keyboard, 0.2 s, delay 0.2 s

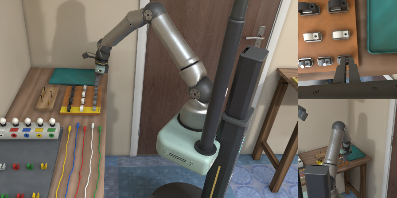R -220 812 1417, -19 98 -1, -11 -1 99, 5. Base. Camera 866, 4 53 85, 100 -8 0

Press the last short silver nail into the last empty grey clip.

> r4 w1 z15
